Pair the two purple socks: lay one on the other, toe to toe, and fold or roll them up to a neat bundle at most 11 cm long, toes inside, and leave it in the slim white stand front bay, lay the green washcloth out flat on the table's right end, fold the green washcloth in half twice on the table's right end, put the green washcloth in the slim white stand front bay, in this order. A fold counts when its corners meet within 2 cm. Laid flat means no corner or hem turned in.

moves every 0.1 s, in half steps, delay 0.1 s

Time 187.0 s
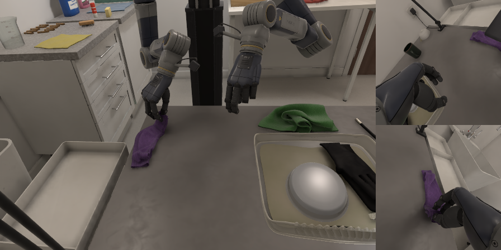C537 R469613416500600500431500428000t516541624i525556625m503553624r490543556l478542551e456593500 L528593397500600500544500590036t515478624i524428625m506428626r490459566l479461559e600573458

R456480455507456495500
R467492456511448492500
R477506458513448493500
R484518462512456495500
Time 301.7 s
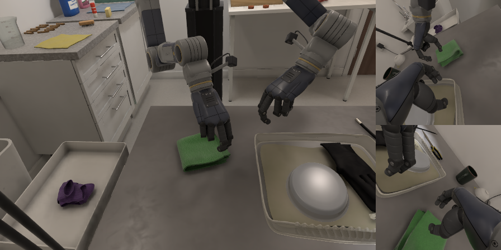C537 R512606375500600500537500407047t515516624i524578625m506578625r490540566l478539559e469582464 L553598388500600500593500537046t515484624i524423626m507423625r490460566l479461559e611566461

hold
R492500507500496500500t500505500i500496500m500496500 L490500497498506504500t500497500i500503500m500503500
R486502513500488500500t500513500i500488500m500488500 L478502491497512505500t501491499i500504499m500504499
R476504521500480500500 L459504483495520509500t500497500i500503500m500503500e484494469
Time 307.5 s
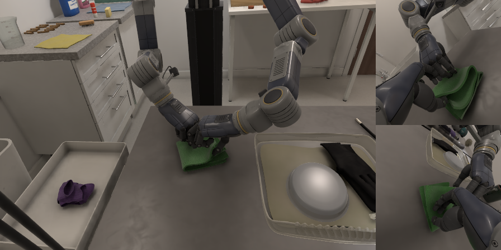C537 R492619393500600500585500448011t515534624i524560625m506560625r490540566l479539560e457589476 L504613376468595506589532467040t515481625i524425625m507426626r490460566l478461560e573560429

hold
Rt500499500i500501501m500501501 L500500500
L501500498500498500500i500501500
L502496496500496500500
L504496493500494500500
L503496490500494500500
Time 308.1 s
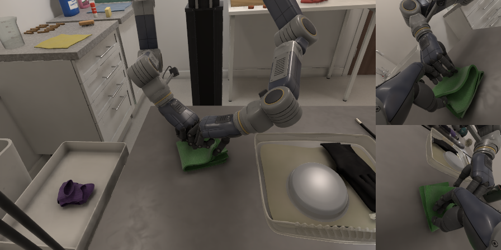C537 R492619393500600500585500448011t515534624i524559626m506560626r490540566l479539560e457589476 L504613375468595506589532469040t515481625i524426625m507426626r490460566l478461560e573559429

L502498492500496500500
L501498498
L499498502498498499500
hold
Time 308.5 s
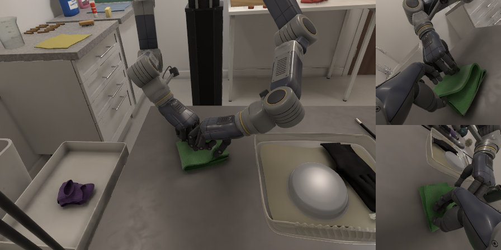C537 R492619393500600500585500448011t515534624i524559626m506560626r490540566l479539560e457589476 L505613374468595505590532471040t515481625i524426625m507426626r490460566l478461560e573559429

Ri501502500
hold
Lt500494500i500505500m500506500
Ri500502500 L502498501
Li500505500m500506500
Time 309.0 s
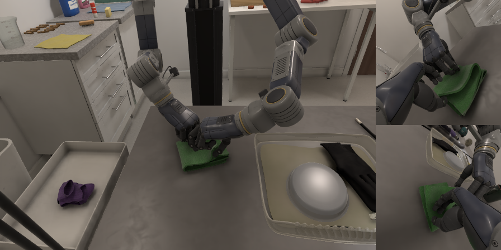C537 R492619392500600500585500448011t515534624i524559625m506560626r490540566l479539560e457589476 L505613374468595504591531472035t515478625i524428625m507429626r490460566l478461560e574559429

L501498503t500495500i500506500m500506500
Lt500495500i500505500m500506500
Rm501501500 Li500506500m500506500
Lt500495500i500506500m500506500
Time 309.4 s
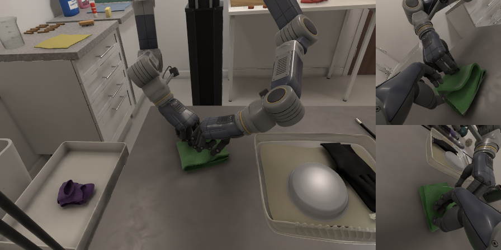C537 R492619393500600500585500448011t515534624i524560625m506560626r490540566l479539560e457589476 L505613374468595504591531472021t515472625i524435626m507436626r490460566l478461560e574560429

Lt500495500i500506500m500506500
Ri500501501 Lt500495500i500506500m500506500
Rm500501501 Lt500495500i499506500m500506500
Lt500495500i499506500m500506500
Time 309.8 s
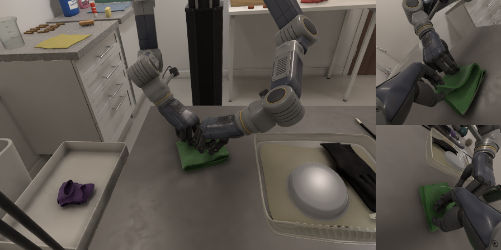C537 R492619392500600500585500448011t515534624i524560625m507560625r490540566l479539560e457589476 L505613374468595504591531472009t515467625i524442626m507443626r490460566l478461560e574560429

Rm499501501 Lt500495500i500506500m500507500
Lt500494499i500506499m500507499
Lt500494500i500507499
Lt500496499i499504499m499503498
